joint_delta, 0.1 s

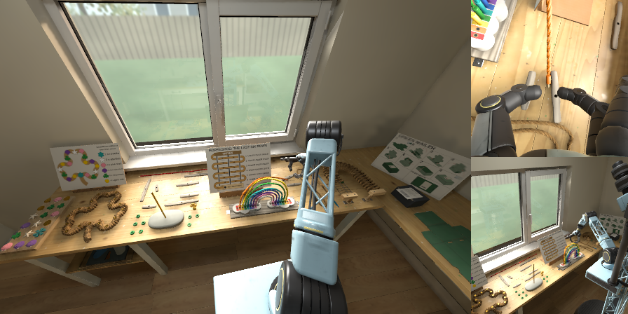R joints 29 62 -16 70 40 75 -67, 728 -364 83, 1 51 -86, 99 13 9, 27, tips 0 -26 158, 30 125 157, 0 24 160, -30 124 157. Torso joints 505. Base. Camera 24 187 906, 75 -14 -65, -19 -98 0

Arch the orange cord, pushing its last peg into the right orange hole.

R500506501497504492499501i500500500m500501500 B500500500
